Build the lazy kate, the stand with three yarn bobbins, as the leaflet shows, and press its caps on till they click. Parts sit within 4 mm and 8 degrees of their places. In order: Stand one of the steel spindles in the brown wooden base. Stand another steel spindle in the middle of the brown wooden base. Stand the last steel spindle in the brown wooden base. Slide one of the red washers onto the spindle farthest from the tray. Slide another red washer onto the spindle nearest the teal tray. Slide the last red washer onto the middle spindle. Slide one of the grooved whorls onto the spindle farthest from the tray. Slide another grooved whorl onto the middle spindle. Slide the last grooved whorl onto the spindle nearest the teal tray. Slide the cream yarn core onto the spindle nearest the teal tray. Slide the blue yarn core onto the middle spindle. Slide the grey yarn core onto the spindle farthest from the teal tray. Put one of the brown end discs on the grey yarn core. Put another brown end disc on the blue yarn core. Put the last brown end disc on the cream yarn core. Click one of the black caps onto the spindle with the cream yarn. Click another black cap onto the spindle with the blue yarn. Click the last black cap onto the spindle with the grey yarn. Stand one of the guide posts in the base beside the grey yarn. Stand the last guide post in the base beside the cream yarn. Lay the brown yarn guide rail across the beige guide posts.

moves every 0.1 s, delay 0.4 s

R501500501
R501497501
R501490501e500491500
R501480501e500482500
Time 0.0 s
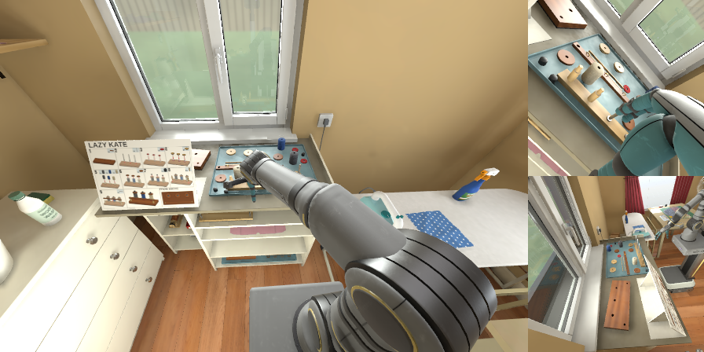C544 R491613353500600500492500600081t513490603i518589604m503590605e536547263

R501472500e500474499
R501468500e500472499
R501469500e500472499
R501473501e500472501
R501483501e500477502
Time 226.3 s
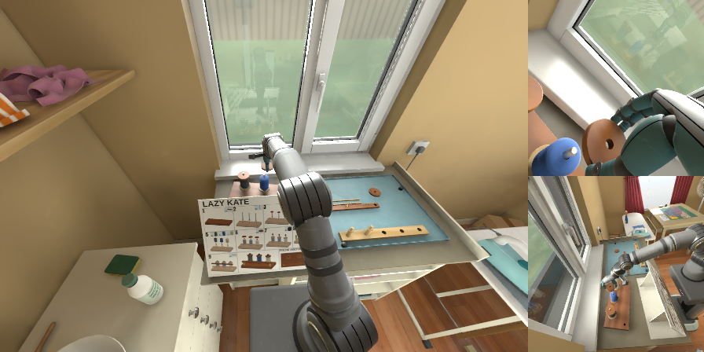C544 R504632402500600500496500600051t513507605i518570605m503570605e520566301

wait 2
R496509497
R491517495
R489523494
R491522495
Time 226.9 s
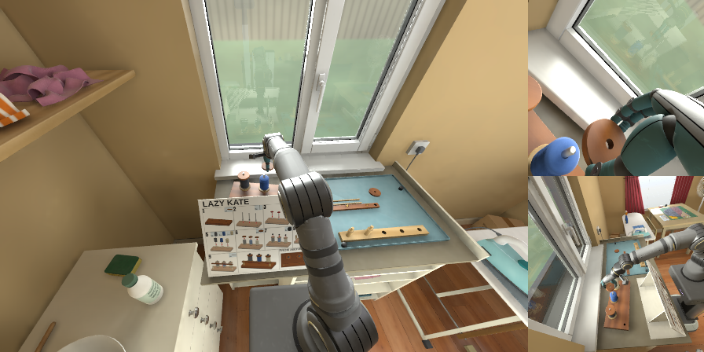C544 R504632402500600500496500600051t513507605i518570605m503570605e520566300

R494519497501500501500
R498516498
R500510499
hold
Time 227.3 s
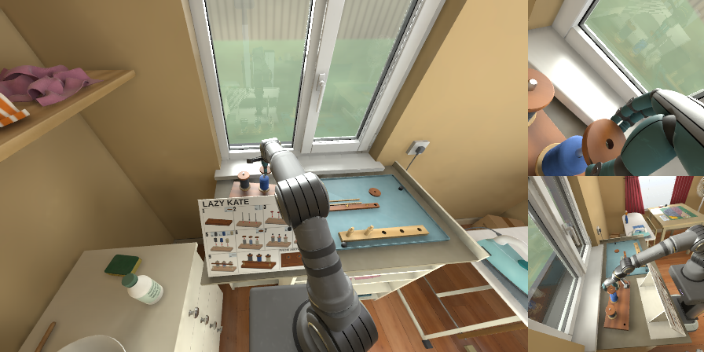C544 R501637400500600500496500600051t513507605i518570605m503570605e519566300

hold
R501500500
hold
hold
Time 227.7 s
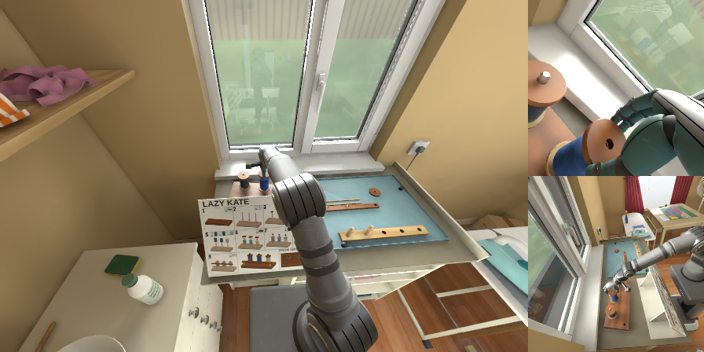C544 R500642400499600501496499600051t513507605i518570605m503570605e518567301

R500504500
R500508500
R500512500
R501512500
R501509500
hold
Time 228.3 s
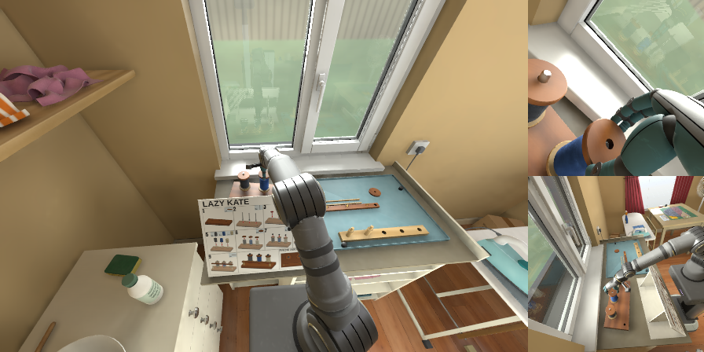C544 R500643400499600501496499600051t513507605i518570605m503570605e518568301

hold
hold
Rt501510500i500494500m500496500
Rt500503500i500498500m500499500
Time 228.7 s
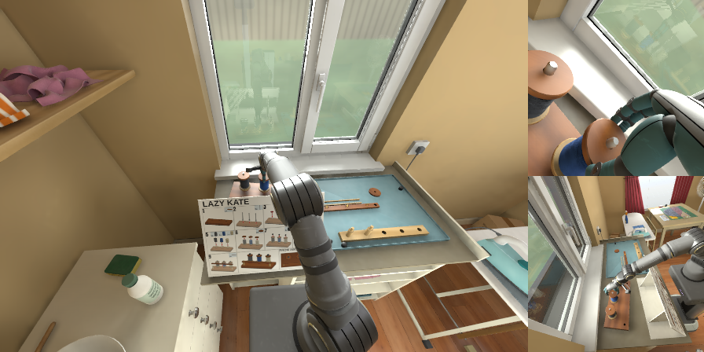C544 R500646400499600501496499600051t513507605i518570605m503570605e517569302

Rt500499500i500501500m500501500
Rt500499500i500501500m500501500
Rt500498500i500502500m500502500
Rt500498500i500502500m500503500
Rt500494500i500506500m500506500
Rt500496500
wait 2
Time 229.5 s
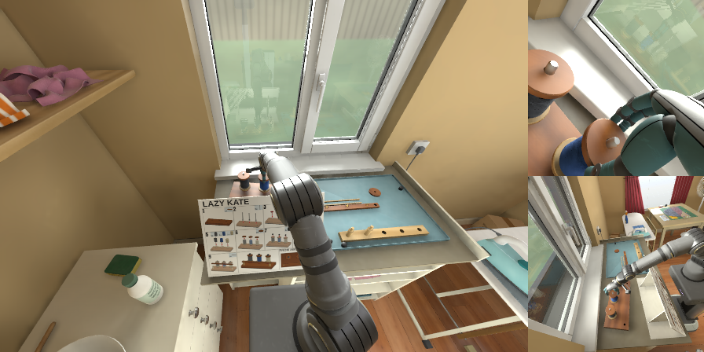C544 R500647400499600501496499600055t513505605i518572605m503572606e517569302

hold
hold
R501489500
R501479500
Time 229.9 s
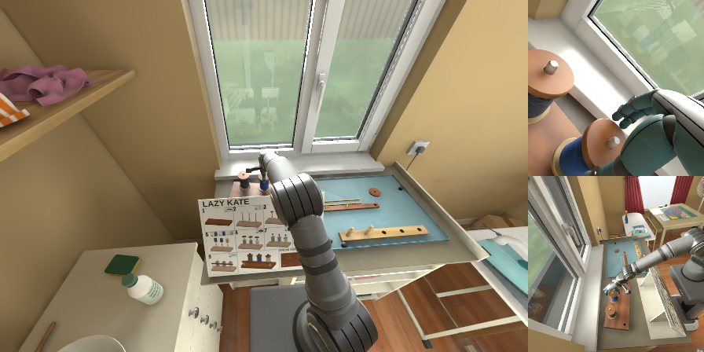C544 R500647400499600501496499600065t513500605i518578605m503578606e517569302

R501469500
R501468500
R501476500
R501487500
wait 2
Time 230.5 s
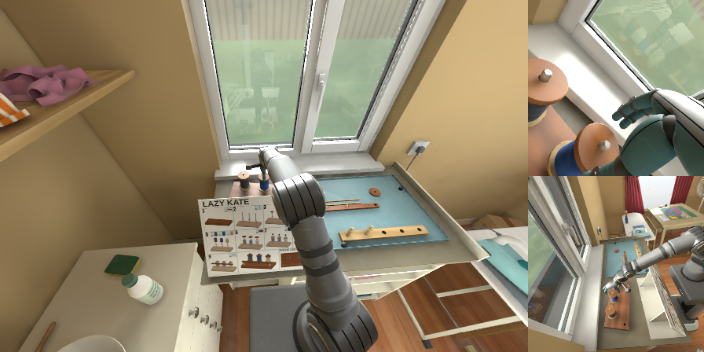C544 R500641400499600501496499600065t513500605i518578605m503578606e518567301

hold
hold
B500494500
B500483501
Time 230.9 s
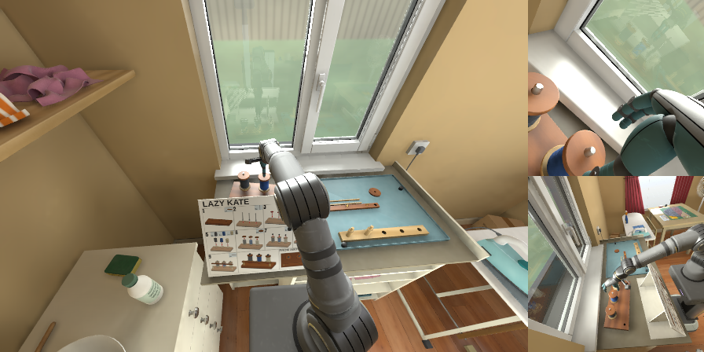C544 R500635400499600501496499600065t513500605i518578605m503578606e518566299

B500470501
B500458501
B500448501
B501440502
B501435502
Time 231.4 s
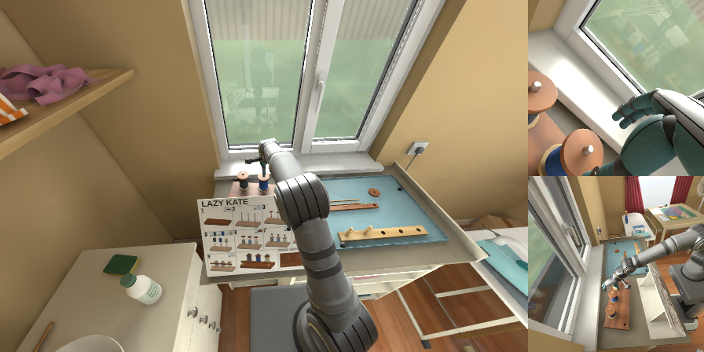C544 R501634405499600501496499600065t513500605i518578605m503578606e520564305

B501433502
B500433502
B500435503
B500439502
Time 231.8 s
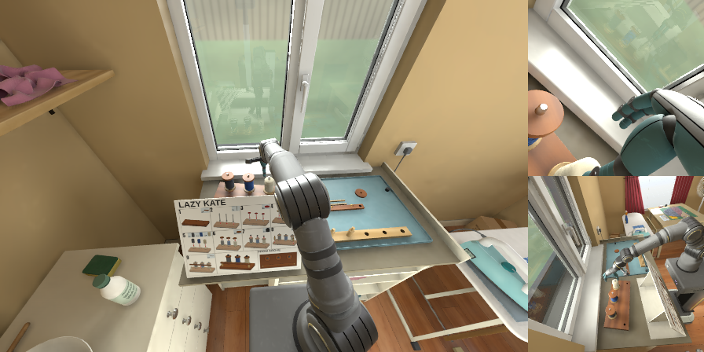C545 R505636403499600501495499600065t513500605i518578605m503578606e524567303

B501447502
B501457501
B500468501
B500480501
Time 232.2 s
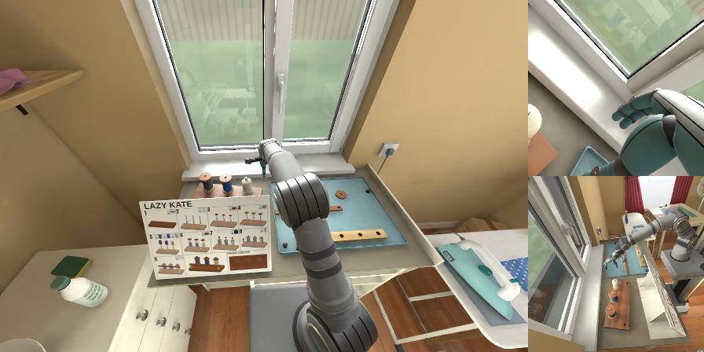C543 R505632403499600501497499600065t513500605i518578605m503578606e522562302

hold
hold
hold
hold
